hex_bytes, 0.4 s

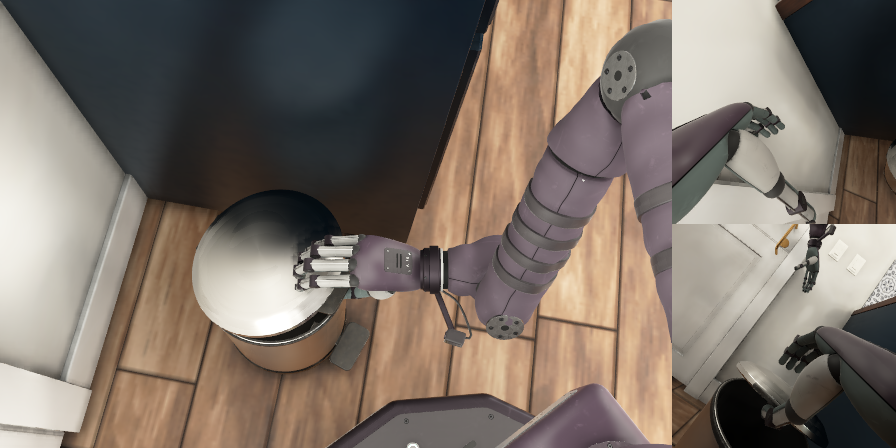R -16 940 239, -72 70 3, -70 -72 3, 65, tips 15 2 140, 21 82 141, 4 82 140, -12 83 136, -27 86 121. L -380 589 199, 0 100 0, 57 0 -82, 114, tips 15 24 137, 21 -109 141, 4 -109 141, -13 -110 136, -28 -111 118. Camera 1389, 0 94 34, 100 0 0

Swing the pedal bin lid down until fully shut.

82D62993A7CC7FA8026F58008008008008008008008008008008008008008008008058007FF800800800000800800800800800800800800800800800800800800800
